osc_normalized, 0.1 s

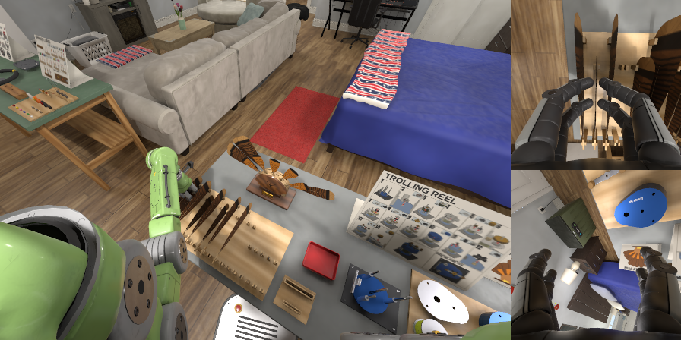R 180 -759 276, 11 -63 -77, 63 64 -44, 126, tips 18 -74 147, 18 74 147, -18 74 147, -18 -74 147. L 473 390 78, 10 -3 -99, -32 -95 -1, 7, tips 19 12 147, 18 -11 147, -18 -11 147, -18 11 146. Base. Head 12 52. Camera 106 15 804, 60 13 -79, 21 -98 0

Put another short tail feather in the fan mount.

[0.000, 0.000, 0.000, 0.000, 0.000, 0.000, -1.00, 0.000, 0.000, 0.000, 0.000, 0.000, 0.000, 0.000, 0.000, 0.000, 0.000, 0.000, 0.000, 0.001, -0.002, -0.012, 0.000, 0.000, 0.000, 0.88, 0.000, 0.000, 0.000, 0.000, 0.000, 0.000, 0.000, 0.000, 0.000, 0.000, 0.000, 0.000, 0.000, 0.000, 0.000, 0.000, 0.000]
